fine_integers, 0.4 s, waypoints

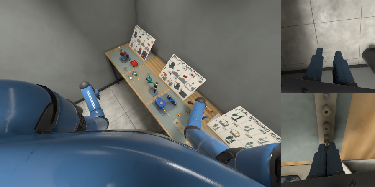R 444 -455 45, -20 -31 -93, 84 -54 0, 7. L 381 496 132, 0 0 -100, -50 86 0, 23. Base. Camera 94 14 936, 47 10 -88, 21 -98 0
44367,-45523,4501,25568,14065,-4938,693,38145,49611,13205,-8163,30299,5,2310,0,0,0

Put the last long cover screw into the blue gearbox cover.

44509,-43395,8237,24564,15456,-4735,485,38133,49627,13203,-8163,30298,3,2310,6,22,2
